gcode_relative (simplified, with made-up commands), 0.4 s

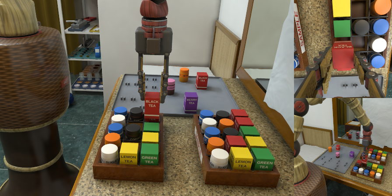R 584 -240 154, 1 0 -100, -100 -9 -1, 41. Base. Camera 658 -889 459, -12 89 -44, 99 15 2

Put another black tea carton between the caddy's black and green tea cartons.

G91 G1 X-0.3 Y0.7 Z-7.8 A0.0 B0.1 C0.5 S39.6
